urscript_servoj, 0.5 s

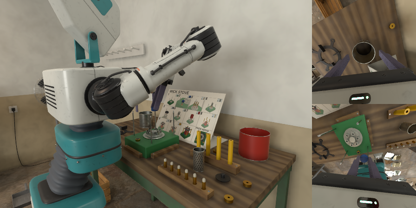R joints 121 23 -103 94 -42 88 90, 354 -37 227, -32 13 -94, -39 -92 0, 31. L joints 104 43 -103 68 101 -90 -81, 568 335 126, 0 0 -100, 97 -26 0, 118. Torso joints 320. Base. Camera -178 -694 398, 62 76 -18, 77 -64 -3
servoj([2.1119, 0.3929, -1.8027, 1.6415, -0.7269, 1.5324, 1.5661]) # right
rq_move(193) # right
servoj([1.8143, 0.7457, -1.8022, 1.1800, 1.7560, -1.5778, -1.4205]) # left
rq_move(20) # left
set_torso([0.320])
set_base([0.000, 0.000, 0.0000])

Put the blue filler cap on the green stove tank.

servoj([2.0756, 0.1856, -1.7173, 1.6374, -0.7313, 1.5469, 1.4370]) # right
rq_move(254) # right
